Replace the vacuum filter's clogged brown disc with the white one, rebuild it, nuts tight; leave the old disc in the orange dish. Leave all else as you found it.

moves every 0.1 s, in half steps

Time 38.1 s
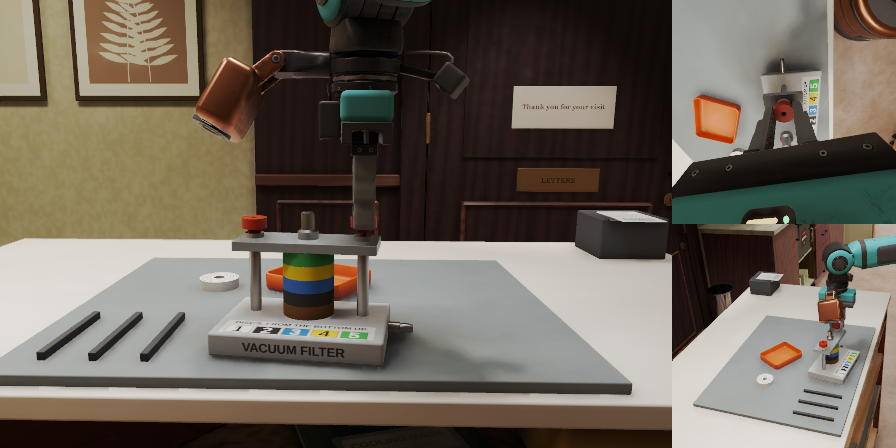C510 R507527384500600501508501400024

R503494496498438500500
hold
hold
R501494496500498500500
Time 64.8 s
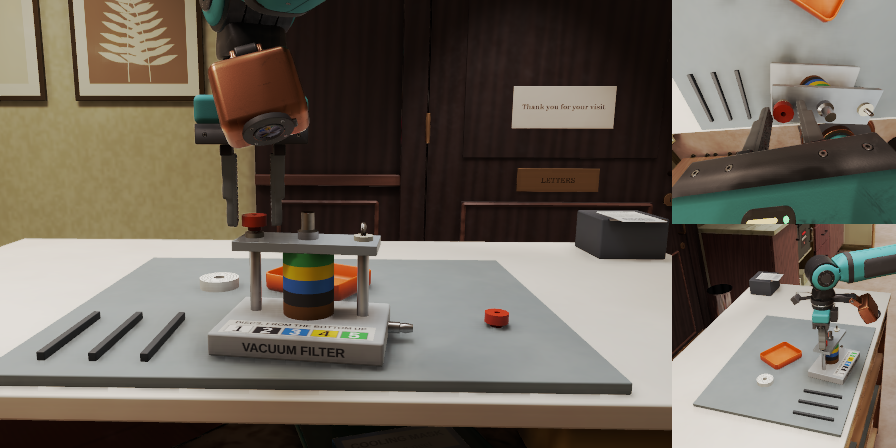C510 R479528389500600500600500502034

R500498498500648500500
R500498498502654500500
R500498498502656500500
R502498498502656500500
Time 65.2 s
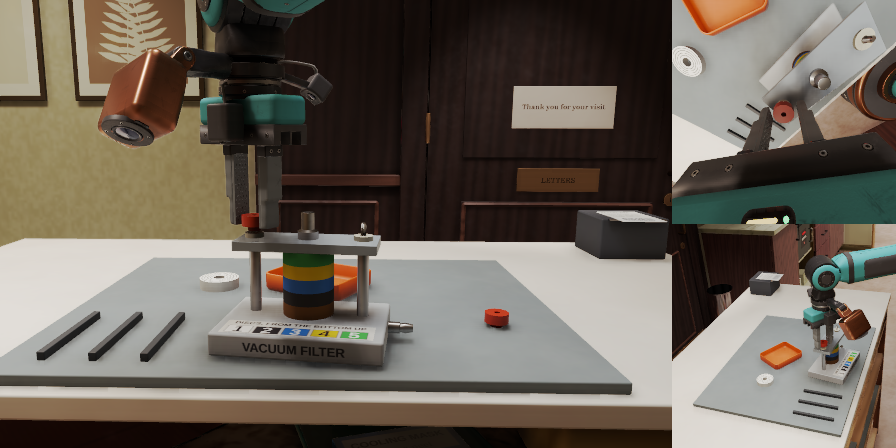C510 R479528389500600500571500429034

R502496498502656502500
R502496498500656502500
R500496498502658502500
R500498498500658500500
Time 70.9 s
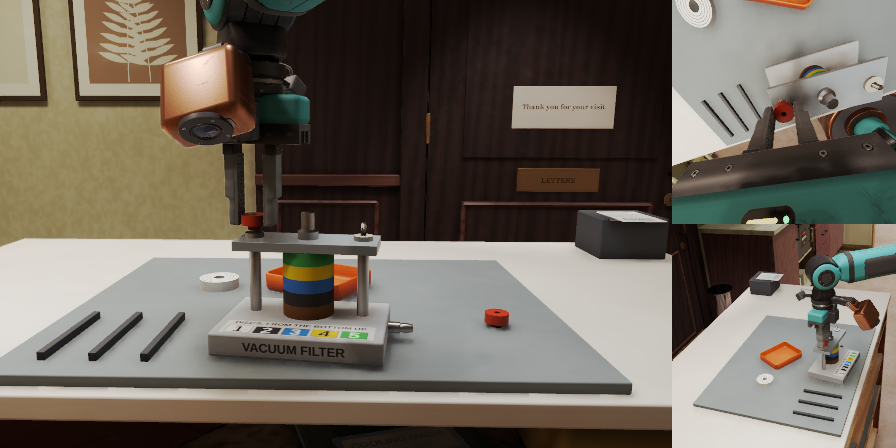C510 R479528389499600500599501490026

R502498498500390498500
hold
hold
hold
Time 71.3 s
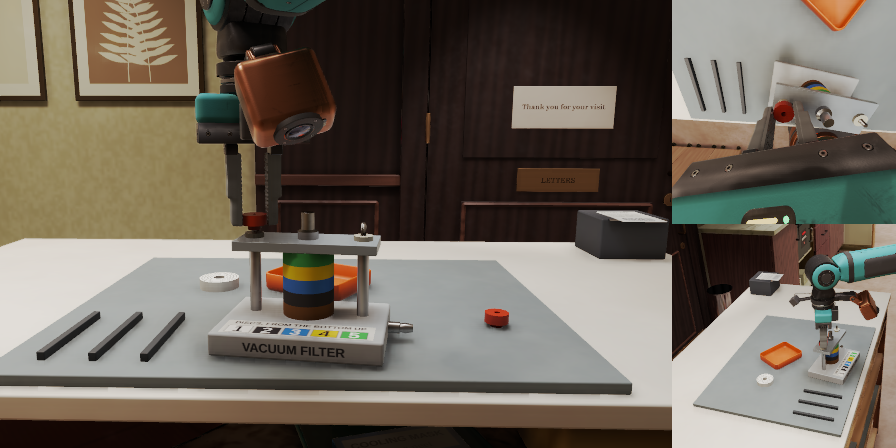C510 R479528389499600500596501527026

hold
R502498498500498500500
hold
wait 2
R500498498500500498510
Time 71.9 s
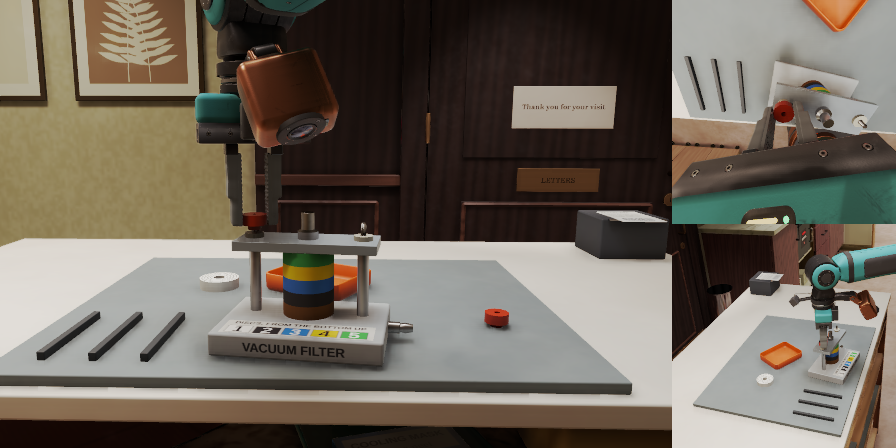C510 R479528389499600500596501528026

R500498498500500498508
hold
hold
R502496498500508500500
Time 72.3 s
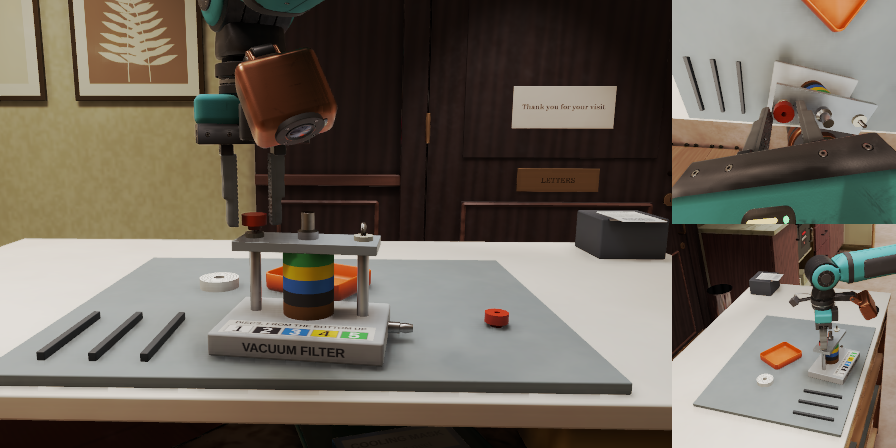C510 R479528389500600500596500528034

R502496498500546500500
R502496498500592500500
R500498498502630500500
R500498498502648500500
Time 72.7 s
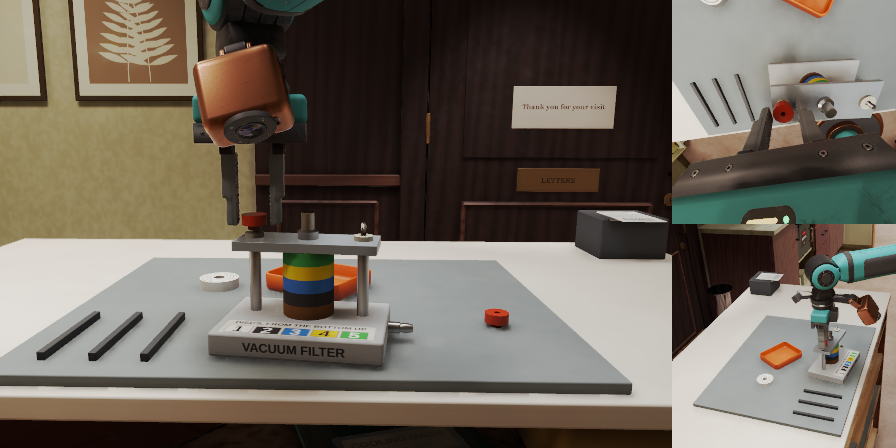C510 R479528389500600500600500493034

R500498498502654502500
R500498498502656502500
R502498498500656502500
R502498498500656502500
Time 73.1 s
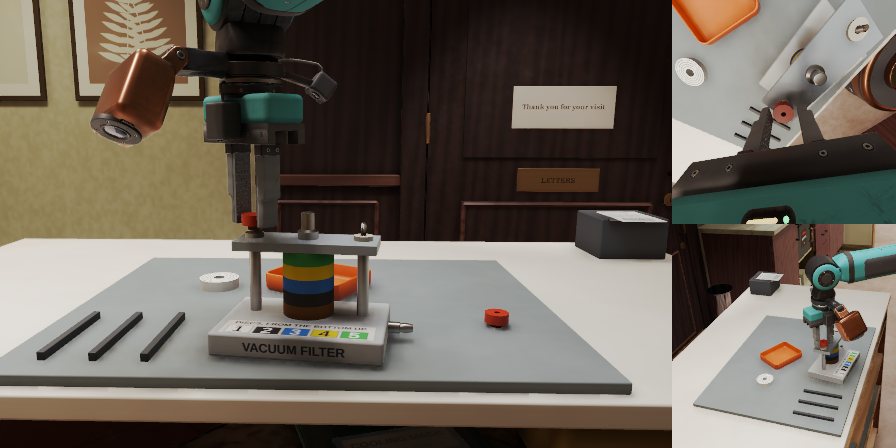C510 R479528389500600500563500422034

R502498498500656500500
R500498498502656500500
R500496498502656500500
R500496498502656500500
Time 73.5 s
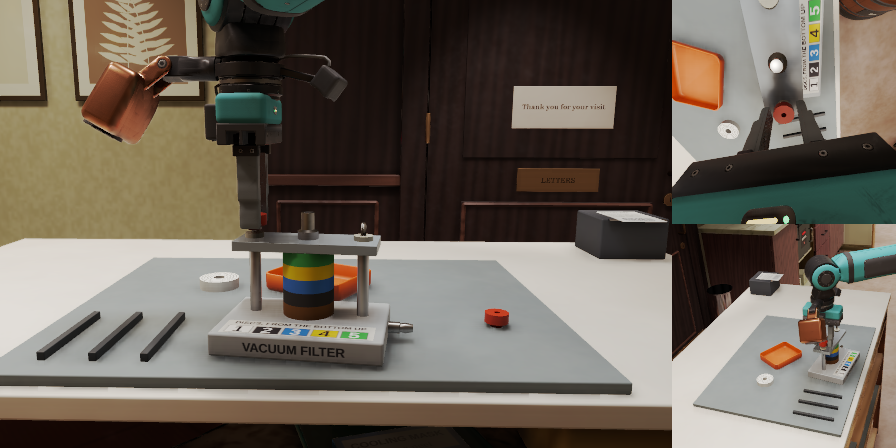C510 R479528389500600500495500400034

R500496498502658500500
R500498498500658500500
R500498498500658500500
R502498498500656500500
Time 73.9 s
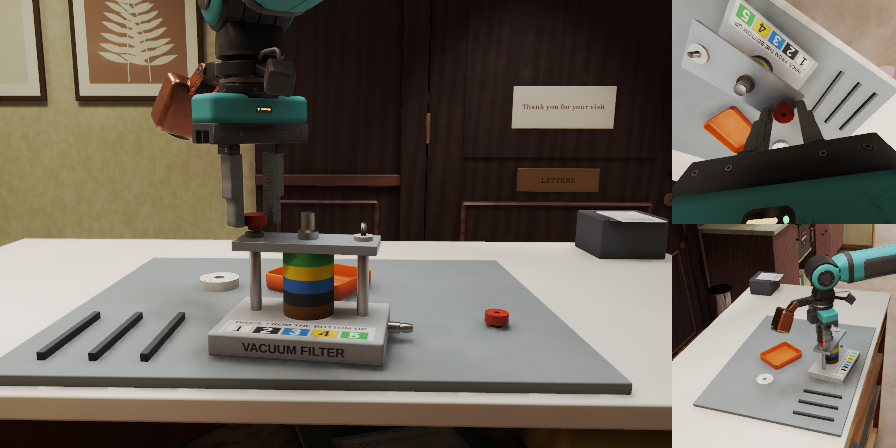C510 R479528389500600500416500445034

R502498498502656500500
R502498498502656500500
R500498498502656500500
R500498498500656500500
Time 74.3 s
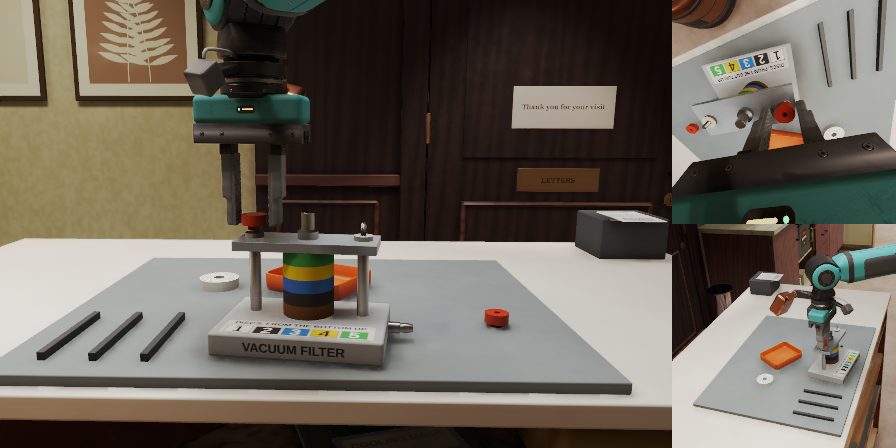C510 R479528389500600500403500525034

R500498498500656500500
R500498498498656500500
R500496498500656500500
R500496498498656500500
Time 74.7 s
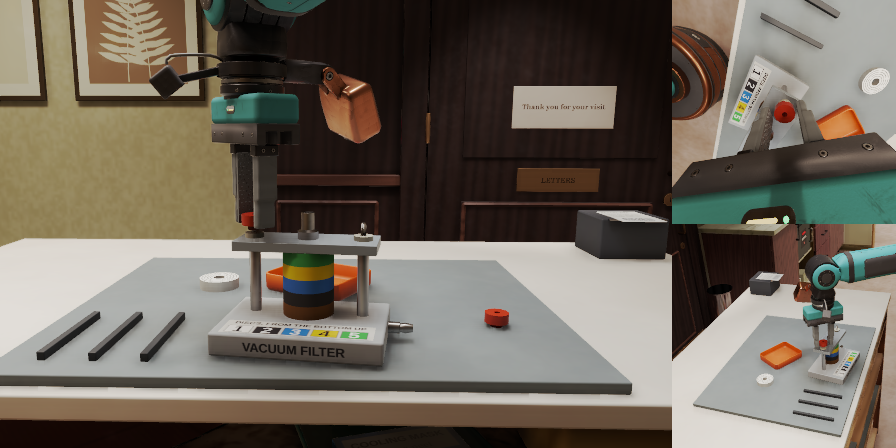C510 R479528389499600500453500588034

R500496498500656498500
R500498498498658500500
R500498498500658500500
R500498498500650500500
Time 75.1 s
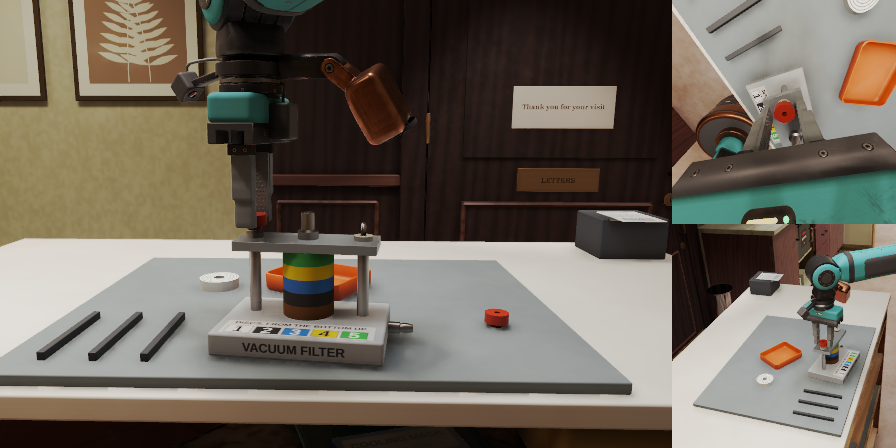C510 R479528389500600500534500594034

R502498498500610500500
R502498498498564500500
hold
R500498498500508500466
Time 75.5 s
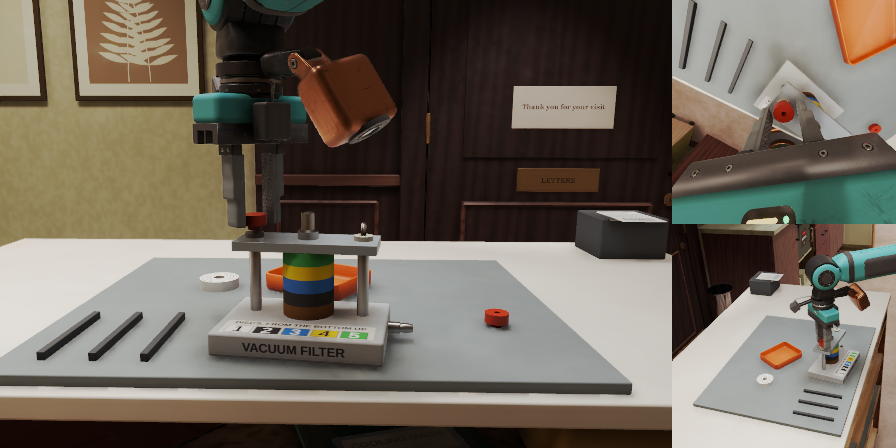C510 R479528389500600500574500568034

hold
R500496498
hold
R500496498500492500500
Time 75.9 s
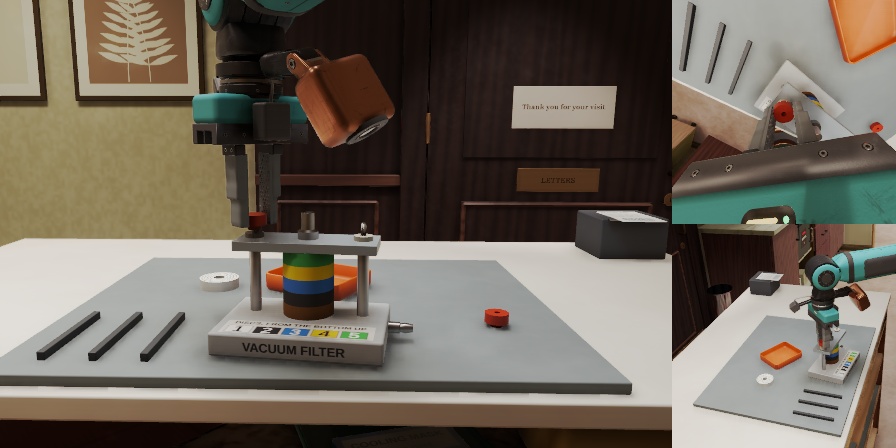C510 R479528389500600500574500567025

R500496498500456500500
R500496498500412500500
R500496498500376500500
R500496498500358500500
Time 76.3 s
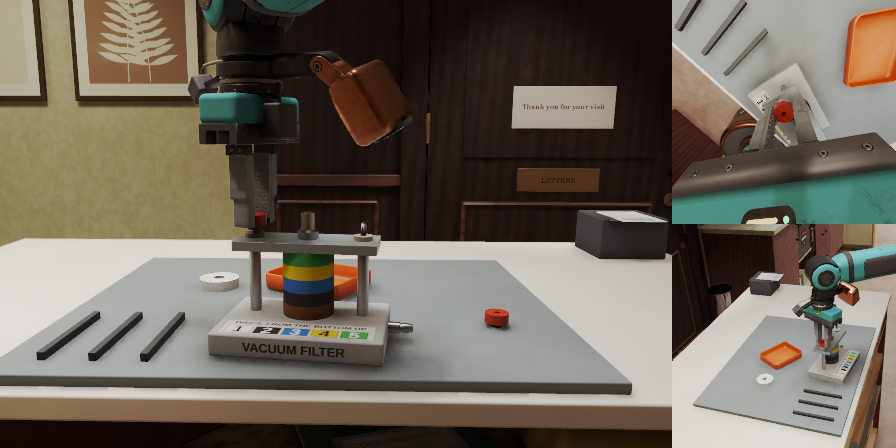C510 R479528389500600500539500592025

R500496498500352500500
R500496498500352500500
R500496498500350500500
R500496498500350500500
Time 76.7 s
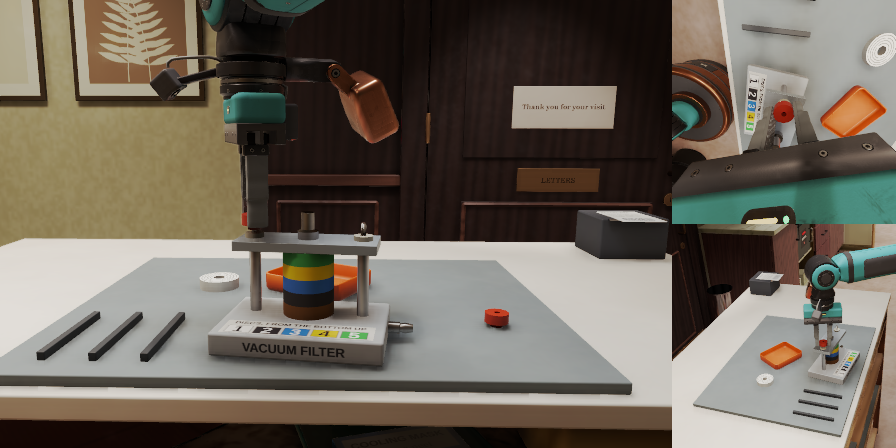C510 R479528389500600500462500592025

R501496496500350500500
R501496496500350500500
R501496496500350500500
R501496496500350500500
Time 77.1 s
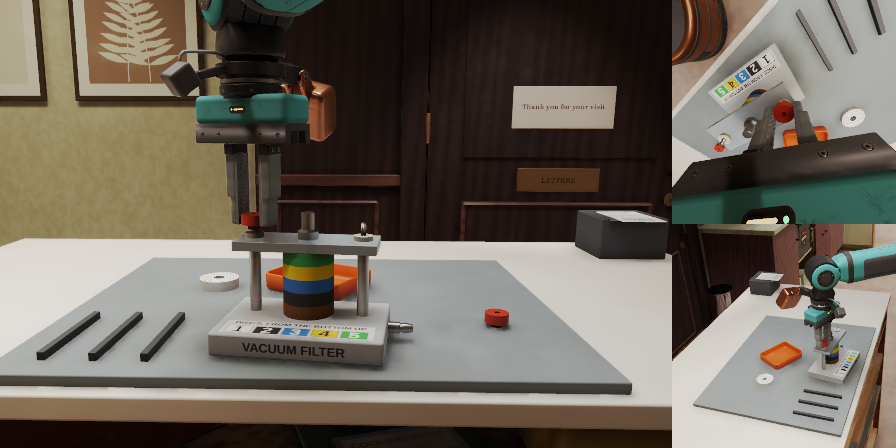C510 R479528389500600500407500537025

R501496496500350500500
R501496496500350500500
R500496498500350500500
R502496498500350500500
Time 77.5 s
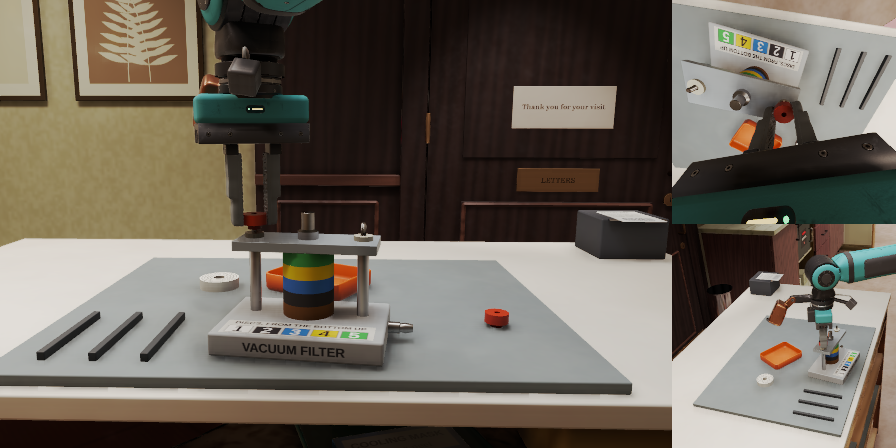C510 R479528389500600500405500469024

R502496498500350500500
R502496498500352500500
R502496498500352500500
R500496498500350500500
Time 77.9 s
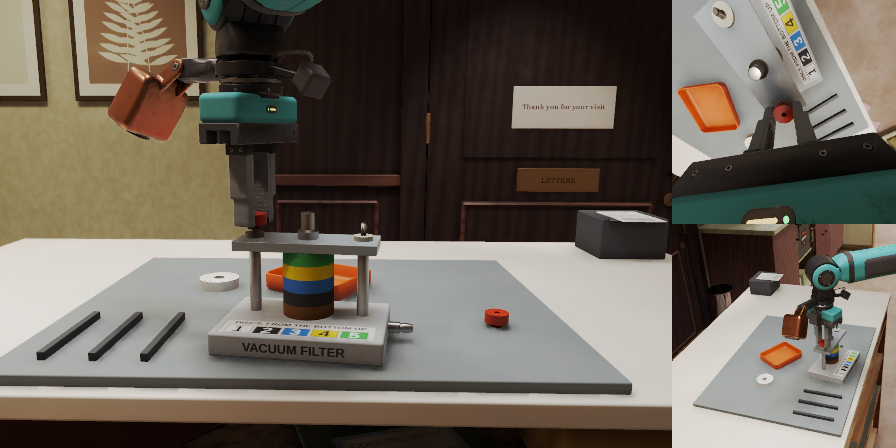C510 R479527389500600501464501407024

R500498498500350500500
R500498498498358500500
R500496498498394500500
R502494498
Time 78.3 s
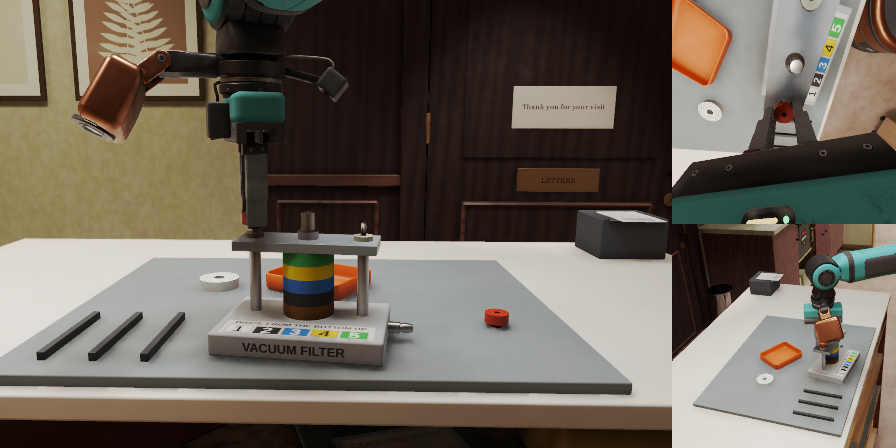C510 R479527389500600500533500406024

R502494498500474500500
hold
hold
R500496498
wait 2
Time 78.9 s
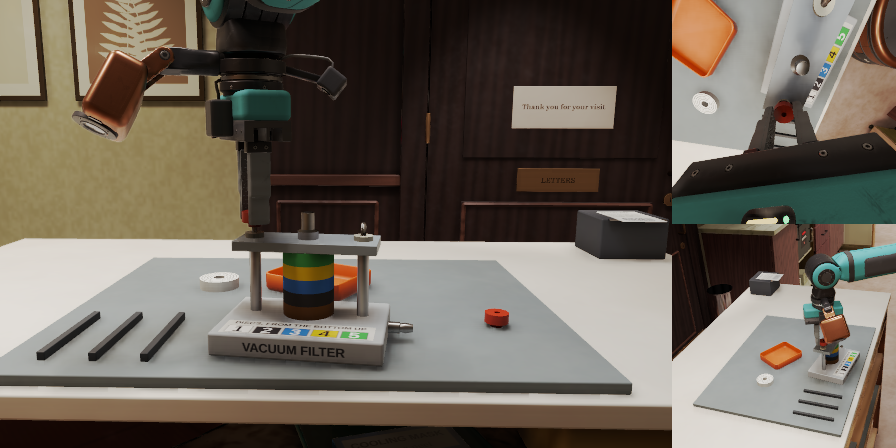C510 R479527389500600500539500408024

R500484498
R500472500500502500500
R491466504500508500500
R479468514500516500500
